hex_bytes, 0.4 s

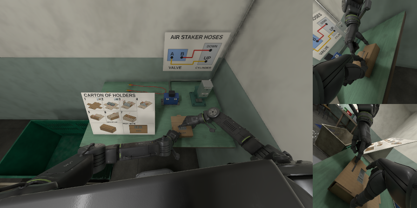R 197 696 299, -23 97 0, -97 -23 1, 60, tips 12 -10 103, 13 89 104, 5 36 63, -8 34 56, -18 33 50. L 110 701 219, 6 99 8, -59 11 -80, 0, tips 28 -66 79, 24 -91 102, 4 -34 54, -8 -32 49, -18 -32 46. Base. Camera 740, 0 82 58, 100 0 0

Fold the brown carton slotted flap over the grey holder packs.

8008008008008008004C880A80D7F7800800800800800800800800800800800800800800800800800800FFF80080080080E7FB7FD800800800800800800800800800800800800
